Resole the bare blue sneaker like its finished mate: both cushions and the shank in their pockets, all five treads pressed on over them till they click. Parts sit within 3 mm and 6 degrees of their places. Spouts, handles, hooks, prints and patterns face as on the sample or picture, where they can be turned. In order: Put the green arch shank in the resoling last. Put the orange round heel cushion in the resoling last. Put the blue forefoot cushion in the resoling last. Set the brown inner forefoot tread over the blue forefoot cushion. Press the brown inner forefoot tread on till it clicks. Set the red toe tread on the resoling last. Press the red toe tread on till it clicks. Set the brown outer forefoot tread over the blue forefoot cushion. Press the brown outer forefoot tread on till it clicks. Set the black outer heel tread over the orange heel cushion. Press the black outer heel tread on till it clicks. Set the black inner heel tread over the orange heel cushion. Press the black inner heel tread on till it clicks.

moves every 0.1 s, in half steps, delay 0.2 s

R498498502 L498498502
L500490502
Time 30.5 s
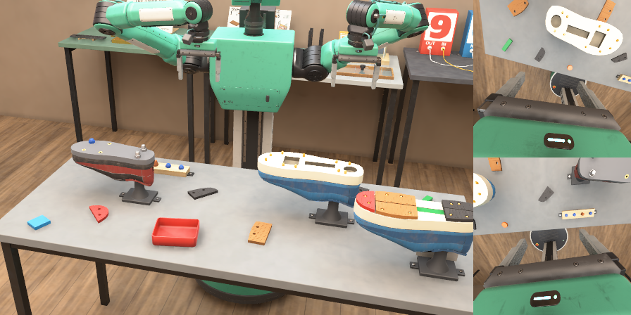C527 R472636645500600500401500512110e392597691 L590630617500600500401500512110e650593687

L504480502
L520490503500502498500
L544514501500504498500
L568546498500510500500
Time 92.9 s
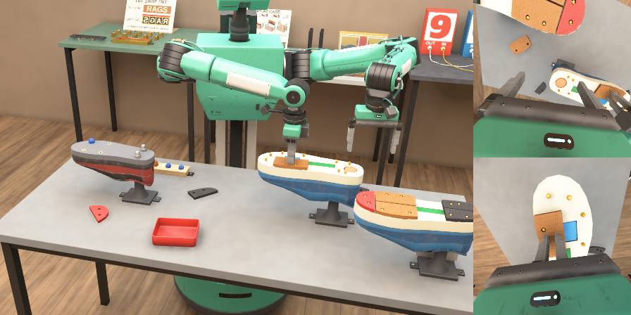C527 R544682591501600500522500597013e457614621 L597662570500600500400500507110e637614653

R496530501
R496512501
R498496502
R496480501
R495468503
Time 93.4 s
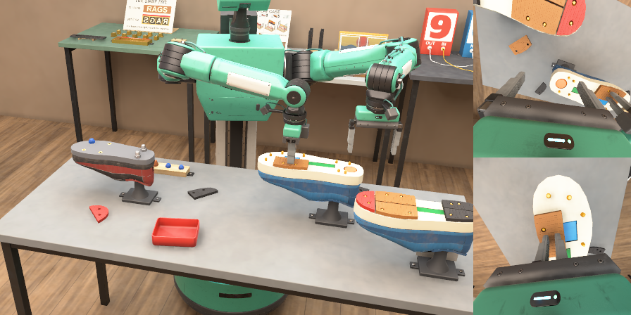C527 R544681591500600501522499597013e457613621 L597663569500600500400500507110e637615653

R491462504
R477458504500504500500
R455454502500506500500
R418454501500512500500
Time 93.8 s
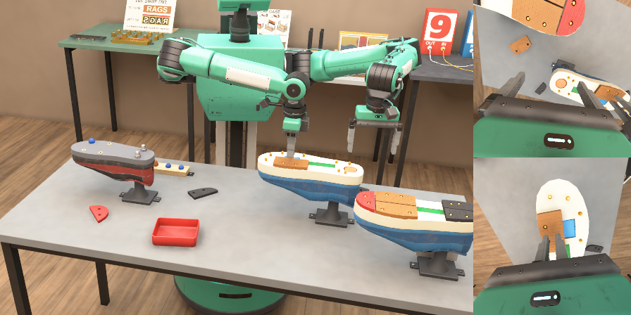C527 R542674591500600500523500597013e455609622 L597662569500600500400500507110e637614654

R388458502500516500540e400468510
R371468503500520500540e389470516
R369478504500522500540e387480520
R369488502500524500532e388490524
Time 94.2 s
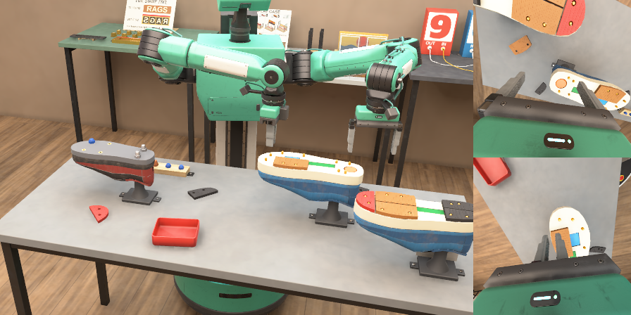C527 R521666591500600500534500594036e434602625 L597662569500600500400500507110e637614654

R367492502500526500500e389494530
R367496502502526500500e392500535
R365496501502526500500
R367500504502528500500
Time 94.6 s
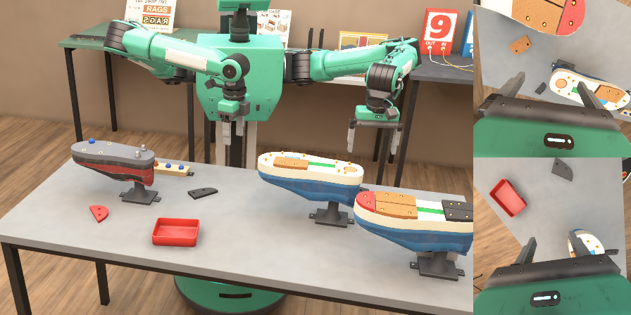C527 R493664591501600500551500586068e409600632 L597662569500600500400500507110e637614654

R367502504500528502500
R369504502500526502500e411514551
R369508502500526500500e417518554
R369512502500526500500e419526554
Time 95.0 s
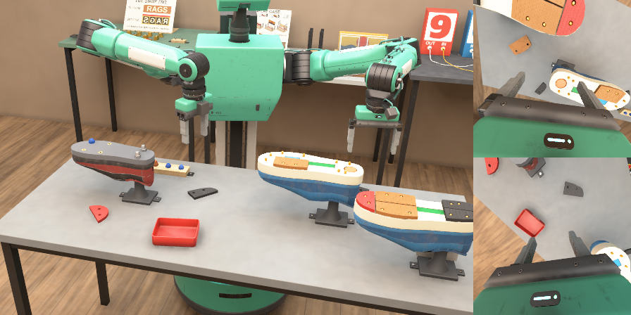C527 R465664591500600500567500574068e387603643 L597662569500600500400500507110e637614654

R369516502502524502500e425532553
R371522503502520502500e431536554
R373530503500518500500e435540555
R378540502500514500500e441542552
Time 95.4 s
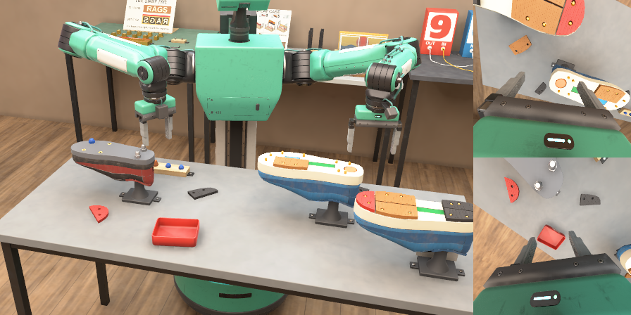C527 R437668591500600500579500561068e370609656 L597662569500600500400500507110e637614654

R382550502500510502500e450544548
R389566504500506502500e458548541
R400578502e465548534
R416594503e473548524
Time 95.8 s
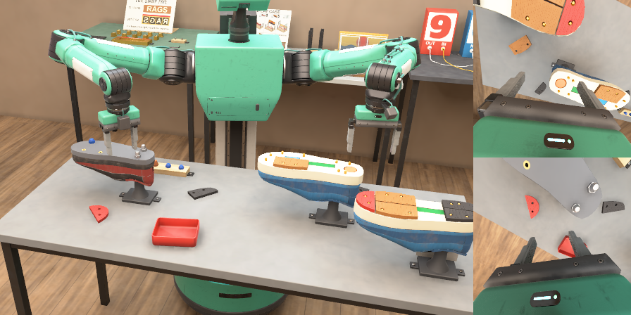C527 R411679591500600500584499554068e358619667 L597662569500600500400500507110e637614654

R434606504e479554514
R455616504e488558500
R473618501e496548491
R489600502e503528484
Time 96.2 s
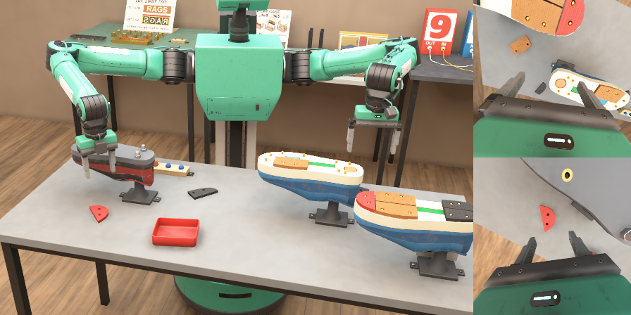C527 R396702591500600500584499554068e352630672 L597662569500600500400500507110e637614654

R497572504e505518485
R502544502
R502526502
R502512502
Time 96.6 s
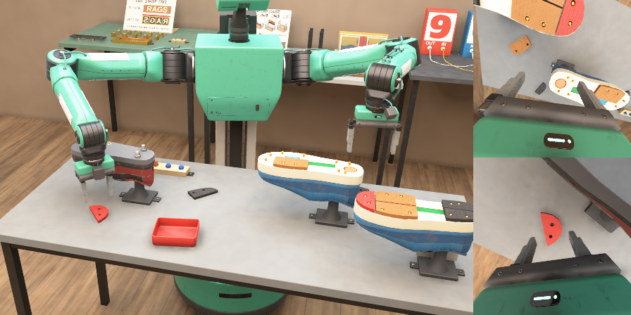C527 R395719591500600500584500554068e353635669 L597662569500600500400500507110e637614654

R502506502
hold
hold
hold
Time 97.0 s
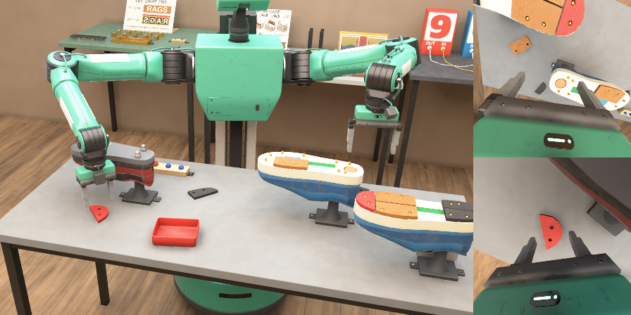C527 R395721591500600500584500554068e353636669 L597662569500600500400500507110e637614654

hold
hold
R502498500
R504498501
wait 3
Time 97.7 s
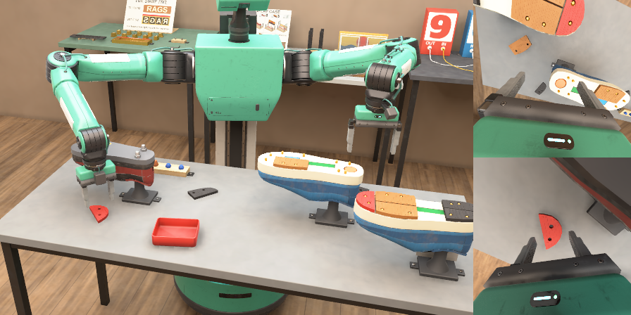C527 R395721591500600500584500554068e353636669 L597662569500600500400500507110e637614654

R499508504500502500500
R501518506500506500500
R501526504
R501530504500504500500e501524492
R500528502e501528492
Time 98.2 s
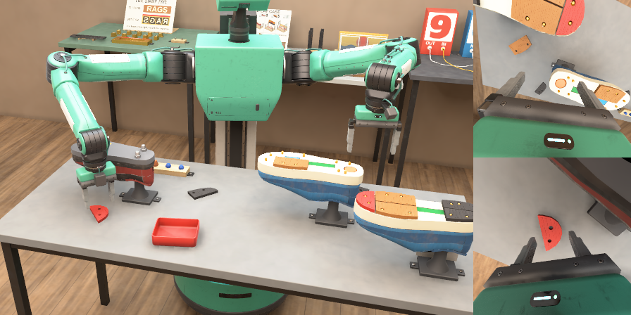C527 R395724591500600500585500552068e353637668 L597662569500600500400500507110e637614654

R500520502e504516491
R502510502
hold
R500500502
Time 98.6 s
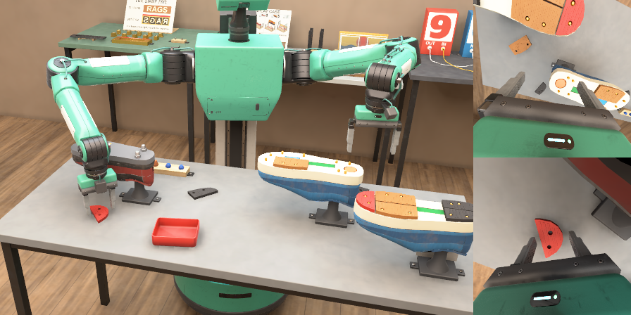C527 R395730591500600500586500551068e353641667 L597662569500600500400500507110e637614654

R500498502500500500476
R500498502
hold
hold
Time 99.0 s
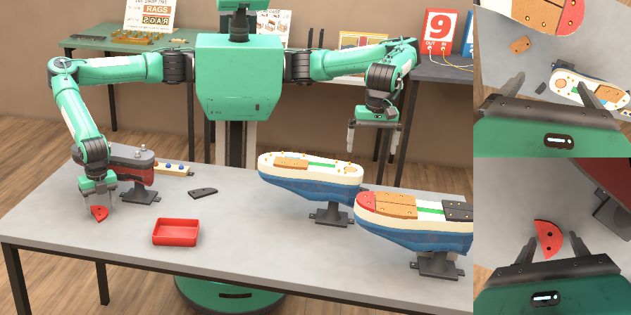C527 R395730591500600500586500551051e353641667 L597662569500600500400500507110e637614654

hold
R500498502500500502497
hold
hold
R502486502500500500494
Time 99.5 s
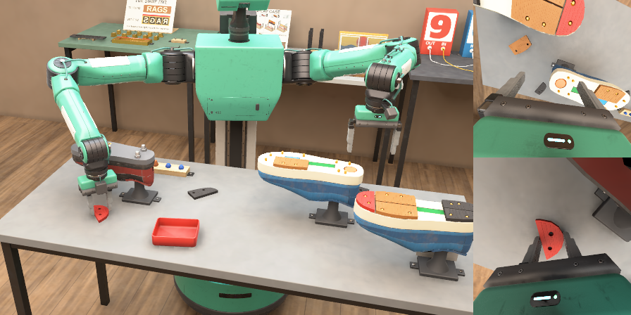C527 R395730591500600500586500551046e353641667 L597662569500600500400500507110e637614654

R502470500
R502450500
R502430502
R502398500
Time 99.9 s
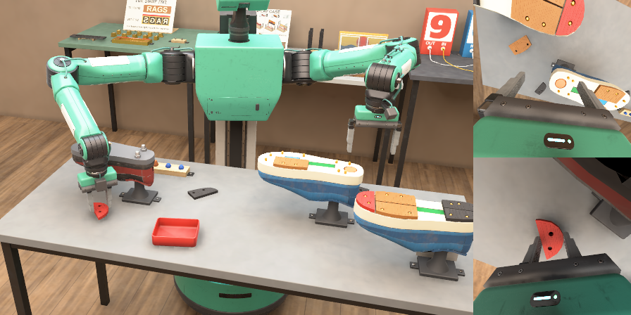C527 R395725591500600500586500551045e353640669 L597662569500600500400500507110e637614654

R506378501e498468512
R516368503e503460505
R532370504e509456496
R554380504
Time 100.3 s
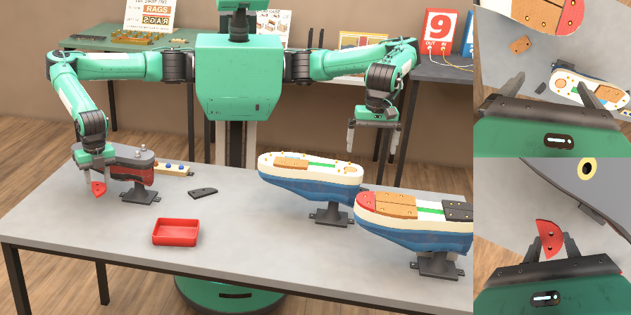C527 R397700591500600500586500551045e351633672 L597662569500600500400500507110e637614654

R572390505500496500500
R590406507500480500500
R604420509500464498500
R616436509500448498500e547454446
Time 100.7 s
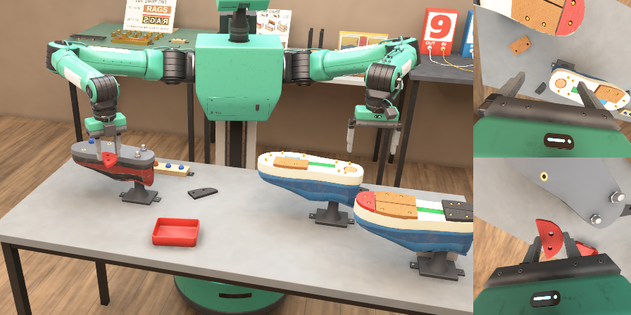C527 R411677592499600500583501556045e356624667 L597662569500600500400500507110e637614654

R622450511500436500500e556454439
R622462510500430500500e561464436
R618472510500428498500e563474436
R614480509500428498500e564478439
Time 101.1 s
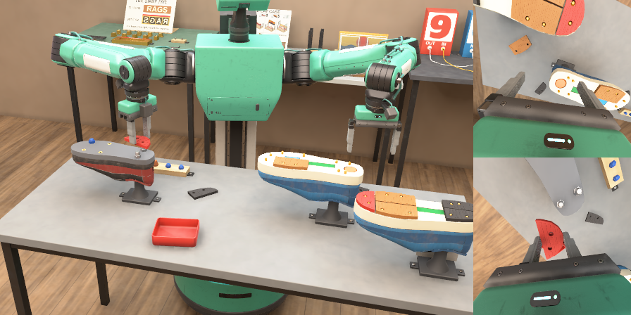C527 R437665594499600500550501587045e367615656 L597662569500600500400500507110e637614654

R608486510500428500500
R606492510500426500500
R604494509500426498500
R606494510500428498500
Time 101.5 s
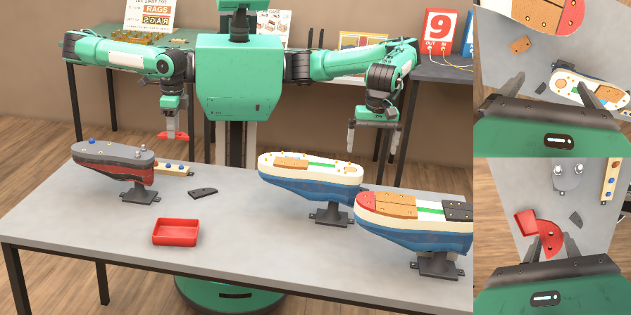C527 R461663596499600500497500600045e381611643 L597662569500600500400500507110e637614654

R606496510500428500500e581494448
R608500510500428500500e586496451
R612502511500426500500e590504452
R616506511500426500500e599510451
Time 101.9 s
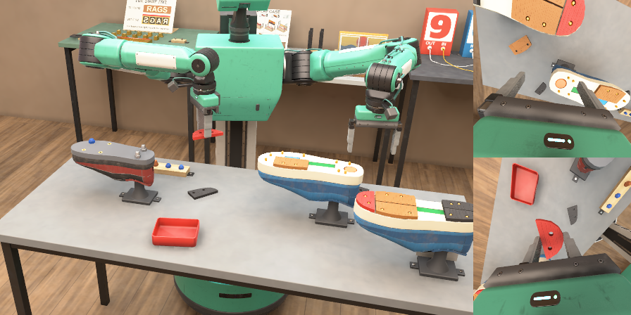C527 R484662598500600500445500584045e398610632 L597662569500600500400500507110e637614654

R622510511500428498500e608512455
R624520511500432498500
R620528512498440500500
R596538510498458500500
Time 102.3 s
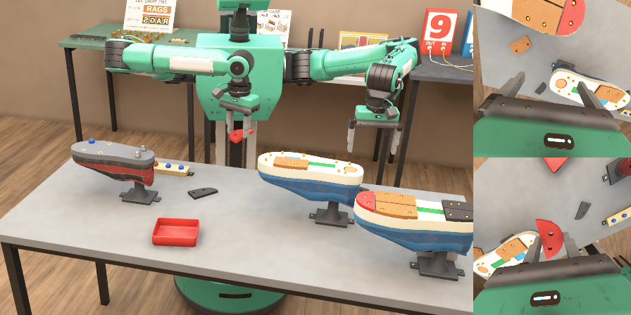C527 R510665599500600501410499544045e420613622 L597662569500600500400500507110e637614654

R564544506498474498500
R532540504500488498500
R509532504
R500522502
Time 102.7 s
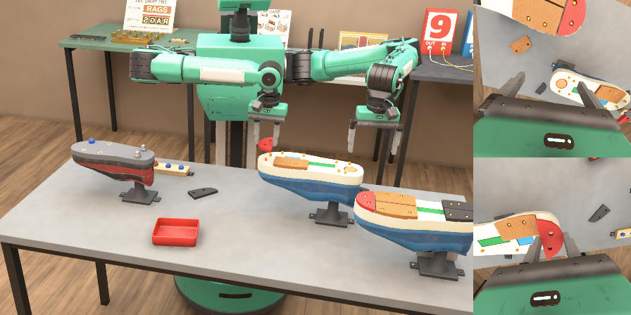C527 R526674601500600500402499522045e435618618 L597662569500600500400500507110e637614654

R498512502
hold
hold
R497498504
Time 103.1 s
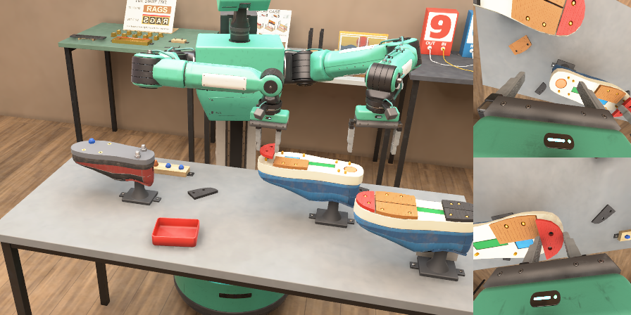C527 R527677601500600500403500522045e435620618 L597662569500600500400500507110e637614654

hold
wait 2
R496498501
R494498501
hold
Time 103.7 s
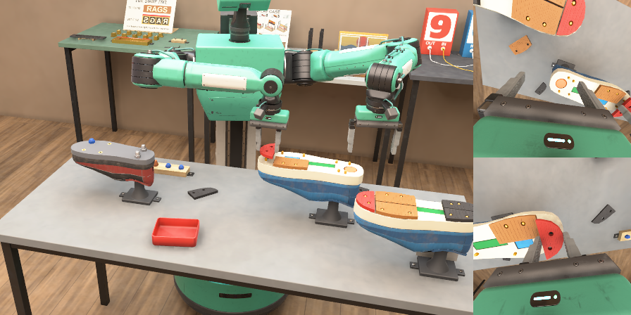C527 R527677601500600500403500522045e435620618 L597662569500600500400500507110e637614654

hold
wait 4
R498502502498498500500
R498506500
R498506500
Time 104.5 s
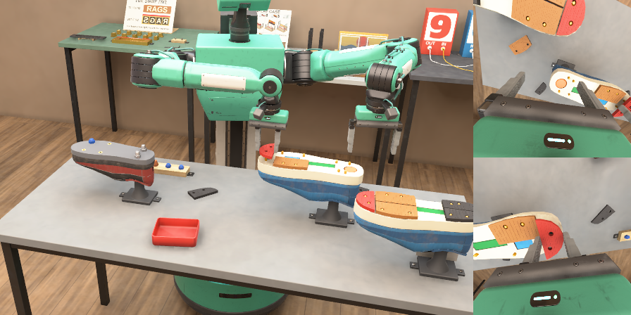C527 R526678601500600500402500522045e435620618 L597662569500600500400500507110e637614654

R498506500
R498508502
R497508504
R497506504
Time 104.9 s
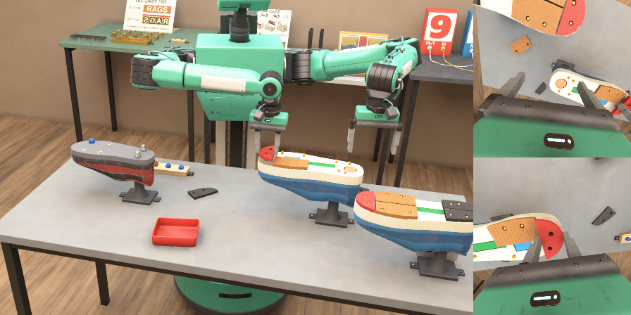C527 R526680600500600500402500522046e435621618 L597662569500600500400500507110e637614654

R498504502
hold
hold
hold
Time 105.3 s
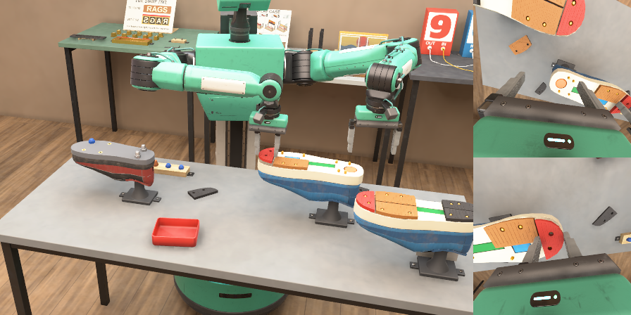C527 R526681600500600500402500522047e435622617 L597662569500600500400500507110e637614654

R500498502500498500510
R500498502500498500509
hold
hold
hold
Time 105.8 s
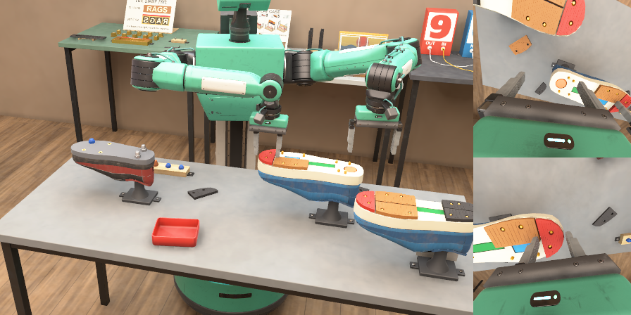C527 R526681600500600500402500521056e435622617 L597662569500600500400500507110e637614654

hold
R497490504
R497482504500500498460
R498482502500500498460
R496488501500502500465
hold
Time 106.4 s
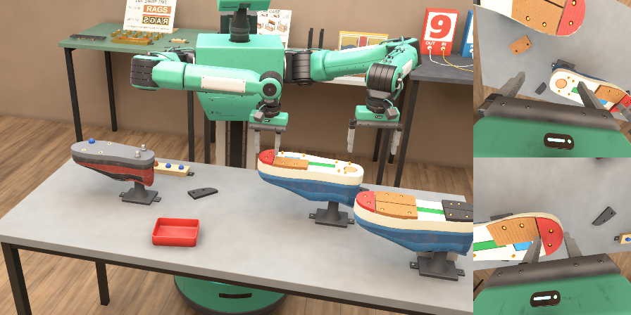C527 R526679600500600500402500521026e434621618 L597662569500600500400500507110e637614654

R498500502
R498506502e502498500
R498512502
R499512504
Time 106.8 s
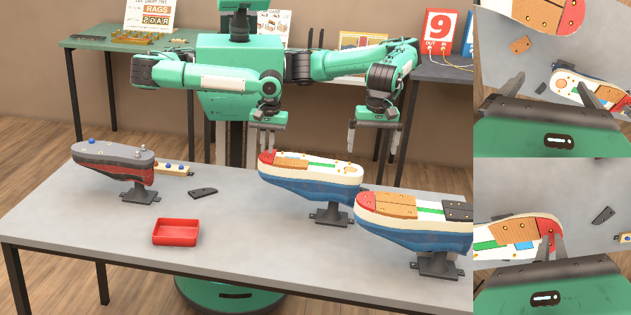C527 R526679600500600500402500522013e434620618 L597662569500600500400500507110e637614654

R497512504
R498514502
R498518502
R498528502
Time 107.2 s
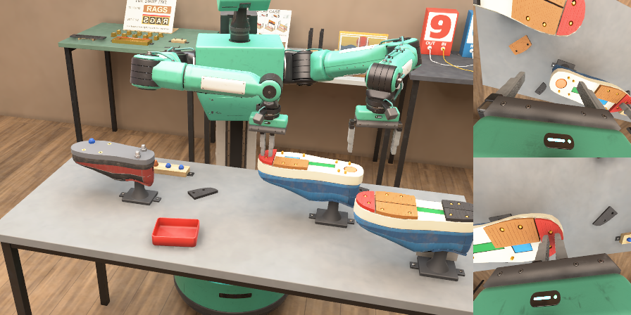C527 R526681600500600500402500522013e434621618 L597662569500600500400500507110e637614654

R498536502
R498542502
R498548502
R498550502
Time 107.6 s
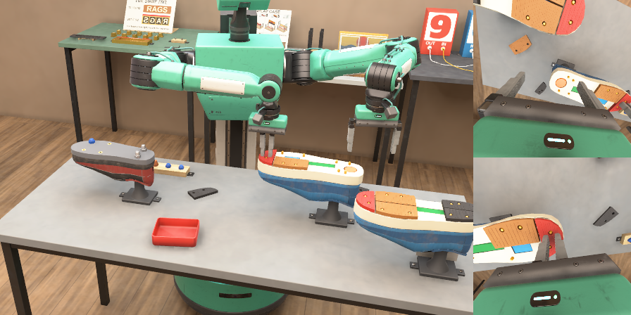C527 R526681600501600499402501522013e434622617 L597662570500600500400500507110e637614654

hold
hold
R498530502 L500488498
R498512502 L505480497
R498496502 L521490496
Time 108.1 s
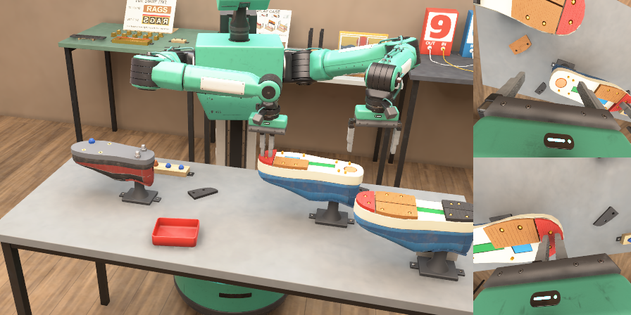C527 R526681600501600500402501522013e435622617 L597662570500600500400500507110e637614653

R498482502 L542512496
R498470502 L562544495
R493464503498498500540 L572570495500504500496e519532506
R479458494498500500540 L574586494500520500500e518538503
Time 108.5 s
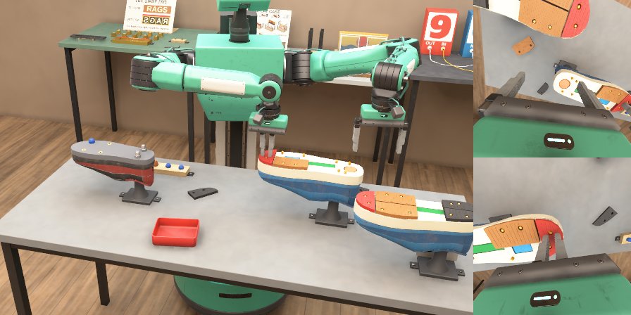C527 R526680600500600500402500522013e435620618 L604663568500600500400500507110e639617655

R459452480500500500540 L569590490500538500496e514546499
R429450464500500500540 L565590490500552500500e511546496
R405450452500500500540 L559588491498562500496e509546496
R392456447500500500526 L552584493498566500500e504542491
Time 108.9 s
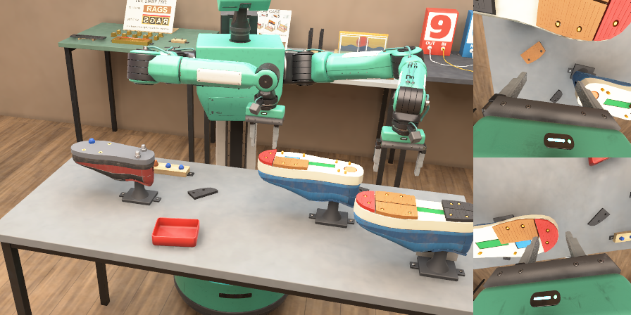C527 R520670597500600500402500521073e427616620 L620682566499600500404499527103e643626656

R388462445 L550586495500566500496
R389466443 L543594496500564500500
R389472443 L539600497498558500496
R389480443e445502520 L527584499498538500500
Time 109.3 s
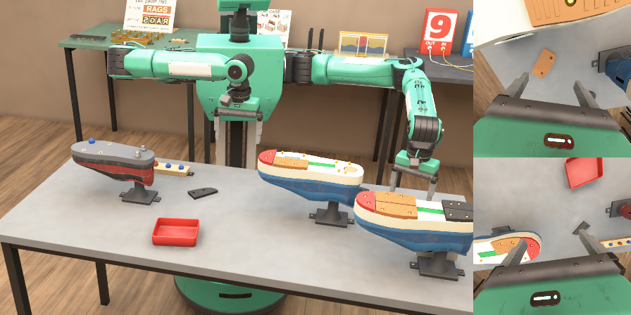C527 R497661585500600500402500521110e411616624 L632701564499600501427499568095e644635655

R392490447 L512562500498518498496
R414506460 L502538500e490514488
R442524473 L498522502500502500496
R472528487 L498510502
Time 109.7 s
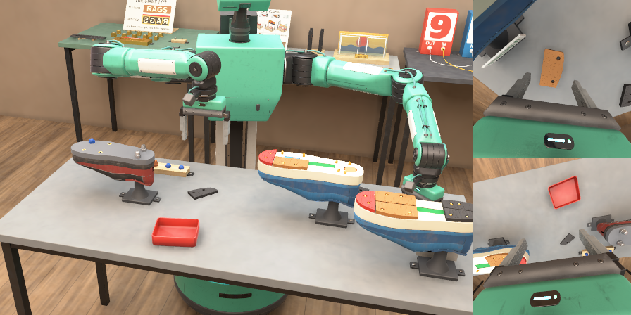C527 R475658573500600500402501521110e399617628 L637719563500600500446500584087e644642654

R490522498 L500506502500500500496
R499512504
L500498502500500500496
hold
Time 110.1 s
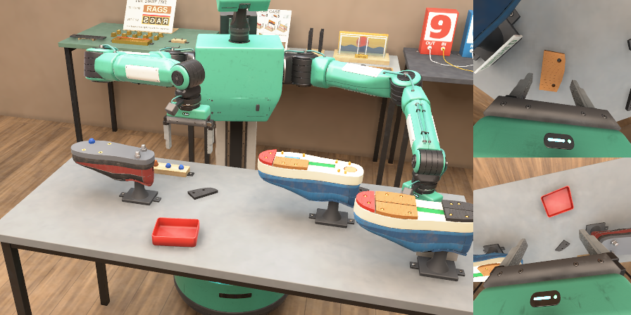C527 R469663570500600500402500521110e397620629 L637721563500600500446500584079e644643653

hold
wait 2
L497496504
L495496503
hold
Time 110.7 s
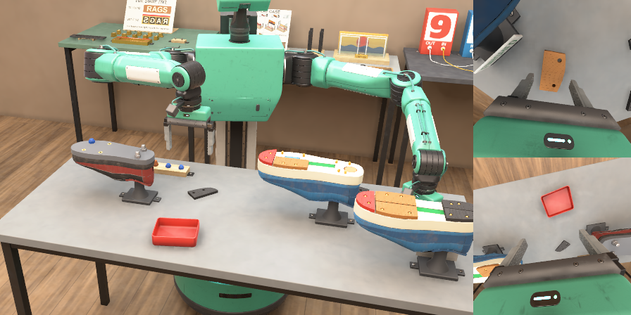C527 R469664570500600500402500521110e397620629 L637721563500600500446499584075e644643653

hold
hold
L498508502
L498518502
L498526502
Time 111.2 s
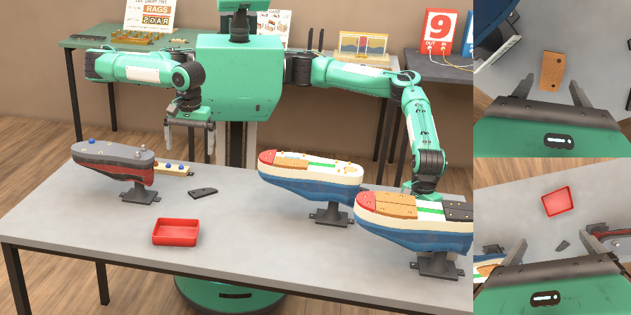C527 R470664570500600500402500521110e397620629 L636721563500600500446499584075e643643653

L498528502
L498526502
L498520502
L498510502
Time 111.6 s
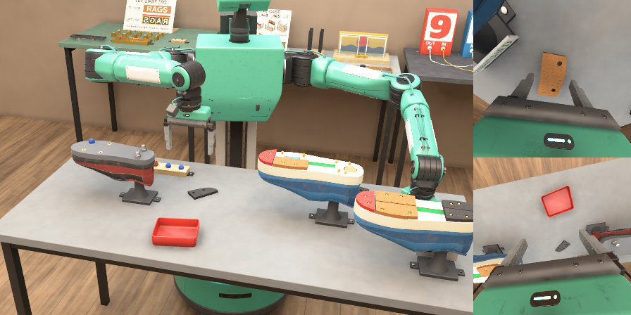C527 R470664570500600500402500521110e397620629 L636728563500600501446499584075e643646652

hold
L498498502
L497498504498500498476
hold
